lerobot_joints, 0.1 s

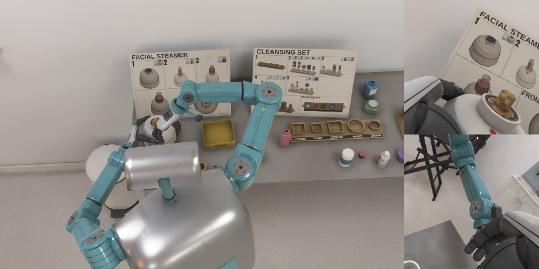R joints 108 59 -94 116 112 -57 -29, 440 -160 179, 0 0 -100, 15 99 0, 48, tips 15 14 125, 21 77 125, 4 78 125. L joints 55 11 -64 79 42 -18 79, 562 -147 81, -8 -94 -34, -100 9 -1, 96, tips 16 20 119, 22 -114 120, 5 -115 121. Torso joints 247. Base. Camera -472 162 1604, 49 -25 -83, -52 -85 -5
{"right_j1.pos": 108.2, "right_j2.pos": 58.7, "right_j3.pos": -94.1, "right_j4.pos": 116.0, "right_j5.pos": 111.8, "right_j6.pos": -57.3, "right_j7.pos": -29.0, "right_grip.pos": 50, "right_thumb_x.pos": 15.0, "right_thumb_y.pos": 14.0, "right_thumb_z.pos": 124.6, "right_index_x.pos": 21.4, "right_index_y.pos": 76.8, "right_index_z.pos": 125.4, "right_middle_x.pos": 3.9, "right_middle_y.pos": 77.5, "right_middle_z.pos": 125.1, "left_j1.pos": 55.0, "left_j2.pos": 10.8, "left_j3.pos": -64.4, "left_j4.pos": 79.2, "left_j5.pos": 42.3, "left_j6.pos": -18.4, "left_j7.pos": 79.1, "left_grip.pos": 100, "left_thumb_x.pos": 16.0, "left_thumb_y.pos": 19.9, "left_thumb_z.pos": 118.9, "left_index_x.pos": 22.2, "left_index_y.pos": -113.7, "left_index_z.pos": 119.7, "left_middle_x.pos": 5.0, "left_middle_y.pos": -115.5, "left_middle_z.pos": 120.9, "t1.pos": 247.1, "forward.pos": 0.0, "left.pos": 0.0, "turn_left.pos": 0.0}

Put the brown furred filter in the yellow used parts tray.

{"right_j1.pos": 110.7, "right_j2.pos": 54.7, "right_j3.pos": -94.5, "right_j4.pos": 108.3, "right_j5.pos": 110.6, "right_j6.pos": -57.3, "right_j7.pos": -23.1, "right_grip.pos": 39, "right_thumb_x.pos": 15.0, "right_thumb_y.pos": 20.7, "right_thumb_z.pos": 124.6, "right_index_x.pos": 21.4, "right_index_y.pos": 73.1, "right_index_z.pos": 125.3, "right_middle_x.pos": 3.9, "right_middle_y.pos": 73.4, "right_middle_z.pos": 125.0, "left_j1.pos": 55.1, "left_j2.pos": 10.6, "left_j3.pos": -64.7, "left_j4.pos": 78.8, "left_j5.pos": 42.6, "left_j6.pos": -18.3, "left_j7.pos": 79.0, "left_grip.pos": 100, "left_thumb_x.pos": 14.0, "left_thumb_y.pos": -8.3, "left_thumb_z.pos": 125.1, "left_index_x.pos": 21.0, "left_index_y.pos": -100.9, "left_index_z.pos": 123.5, "left_middle_x.pos": 5.0, "left_middle_y.pos": -98.6, "left_middle_z.pos": 123.8, "t1.pos": 247.4, "forward.pos": -0.1, "left.pos": -0.1, "turn_left.pos": 0.0}
